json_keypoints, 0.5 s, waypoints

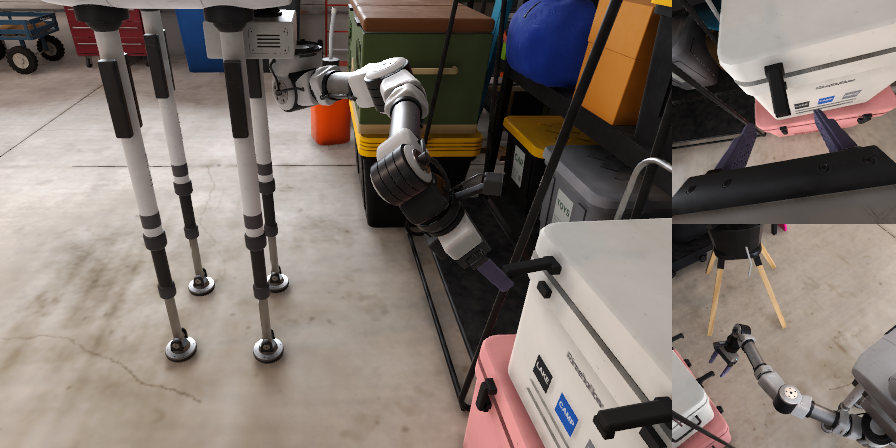R 561 -640 713, 71 3 -71, 5 -100 0, 80. Camera 293 -1194 1141, 4 84 -54, 100 -4 1
{"arm": {"points": [476.5, -644.1, 798.4, 558.6, -590.2, 713.2, 563.6, -690.3, 713.6]}}

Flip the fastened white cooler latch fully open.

{"arm": {"points": [416.1, -646.7, 841.8, 498.3, -592.7, 756.7, 503.3, -692.7, 757.0]}}
